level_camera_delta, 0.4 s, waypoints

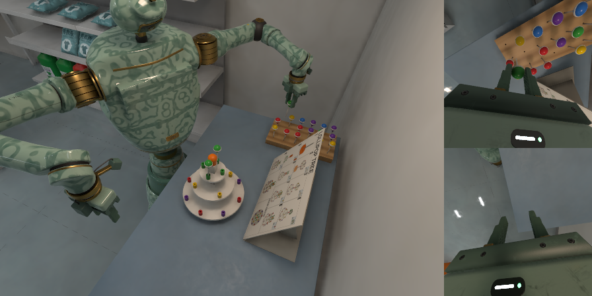R -307 610 306, 1 100 1, 93 0 -36, 45. L 321 696 905, 0 100 -1, 46 -1 -89, 26. Base. Camera 892, 1 74 67, 100 -1 0

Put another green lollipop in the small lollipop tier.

R500500500 L453472421500451499497 B500500500
